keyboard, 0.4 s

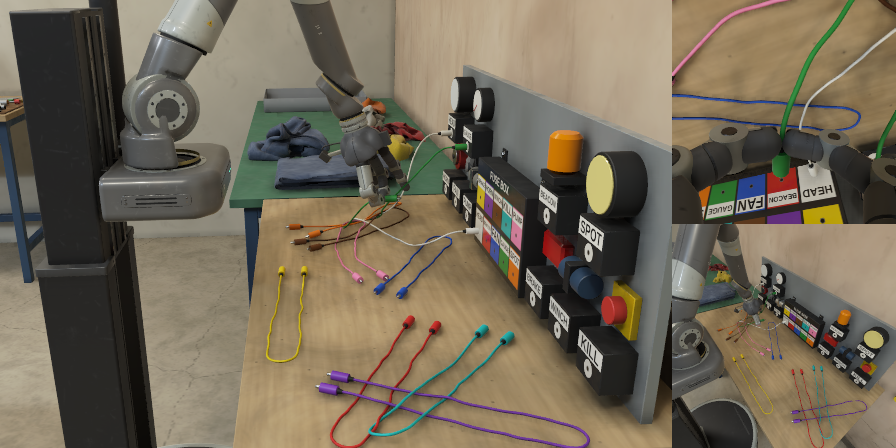R 100 449 1483, 34 94 -3, 30 -8 95, 0, tips 0 -14 157, 30 99 174, 0 9 159, -30 98 175. Base. Camera 573, 0 32 95, 100 1 0

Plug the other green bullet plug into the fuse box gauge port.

> d44 f20 s80 i1 q13 index 0 -1 1 ring 0 -2 1
